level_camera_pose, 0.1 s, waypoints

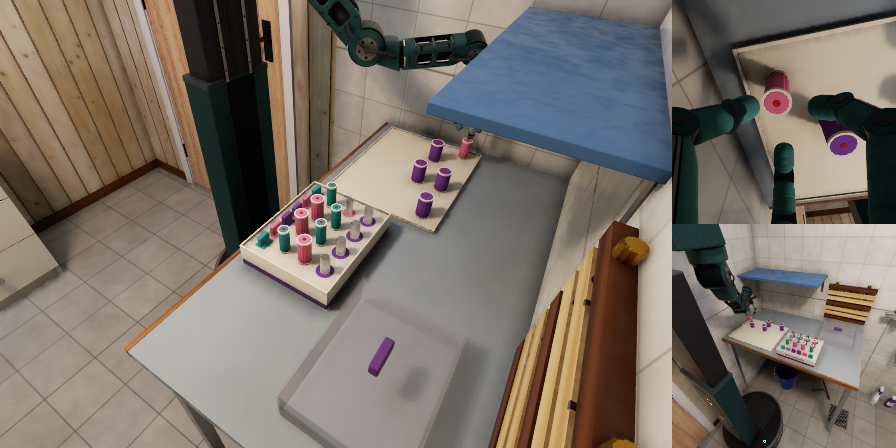R 417 519 979, -1 100 -1, -96 -1 -29, 45, tips 0 -31 152, 27 15 152, -27 15 152. Base. Camera 1468, 3 68 73, 100 -4 0
R604630495499600499404499471045t500500500i500500500m500500500 B500500500

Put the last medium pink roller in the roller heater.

R606633495500600500404500472046 B501500500
